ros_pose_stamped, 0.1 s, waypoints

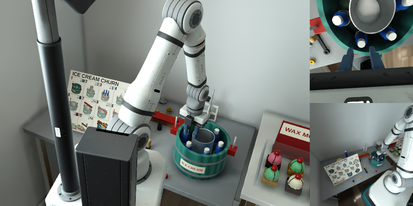R 358 -199 949, 0 0 -100, -42 -91 0, 34. Base. Camera -677 -181 1852, 80 11 -59, 18 -98 6
pose: {position: {x: 0.3584, y: -0.1991, z: 0.9488}, orientation: {x: 0.977, y: -0.215, z: 0.002, w: 0.001}}
gripper: {position: 0.0341}
base: {forward: 0.0000, left: 0.0000, turn_left: 0.000}

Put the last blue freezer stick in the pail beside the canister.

pose: {position: {x: 0.3590, y: -0.1990, z: 0.9486}, orientation: {x: 0.977, y: -0.215, z: -0.002, w: -0.001}}
base: {forward: 0.0192, left: 0.0000, turn_left: 0.000}
